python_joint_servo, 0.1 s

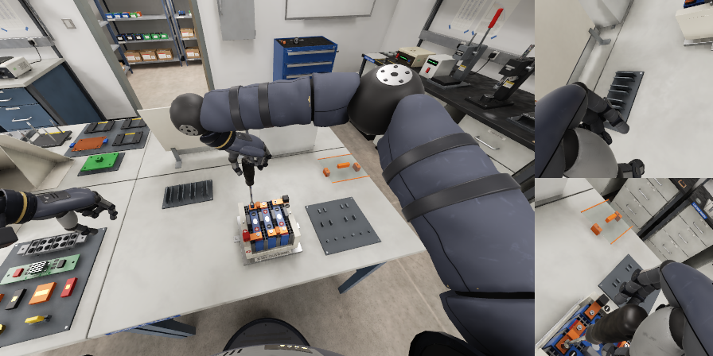R joints 105 -3 -102 82 86 -112 146, 507 25 304, 0 0 -100, 40 -92 1, 44, tips 15 16 124, 24 75 125, 6 76 125, -10 42 58, -22 41 52. L joints 110 105 -112 122 97 -55 -21, 390 401 243, 0 0 -100, -82 57 0, 19, tips 15 -23 125, 16 -70 125, 6 -43 74, -10 -40 66, -21 -39 59. Torso joints 866. Base. Camera 129 -4 676, 67 -4 -74, -5 -100 0
right.servo_j([1.828, -0.058, -1.773, 1.423, 1.508, -1.952, 2.548])
right.gripper.move(0.044)
right.move_thumb(0.015, 0.016, 0.124)
right.move_index(0.024, 0.075, 0.125)
right.move_middle(0.006, 0.076, 0.125)
right.move_ring(-0.010, 0.042, 0.058)
right.move_little(-0.022, 0.041, 0.052)
left.servo_j([1.915, 1.826, -1.947, 2.122, 1.695, -0.964, -0.369])
left.gripper.move(0.019)
left.move_thumb(0.015, -0.023, 0.125)
left.move_index(0.016, -0.070, 0.125)
left.move_middle(0.006, -0.043, 0.074)
left.move_ring(-0.010, -0.040, 0.066)
left.move_little(-0.021, -0.039, 0.059)
torso.move(0.866)
base.move(0.000, 0.000, 0.000)

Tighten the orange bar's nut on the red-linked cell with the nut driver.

right.servo_j([1.835, 0.060, -1.751, 1.654, 1.313, -1.799, 2.229])
right.move_thumb(0.015, 0.017, 0.124)
right.move_index(0.023, 0.076, 0.125)
right.move_middle(0.006, 0.077, 0.125)
right.move_ring(-0.009, 0.039, 0.062)
right.move_little(-0.021, 0.040, 0.057)
left.servo_j([1.914, 1.825, -1.949, 2.122, 1.693, -0.962, -0.368])
left.move_thumb(0.016, -0.023, 0.125)
left.move_index(0.015, -0.070, 0.125)
left.move_middle(0.006, -0.044, 0.074)
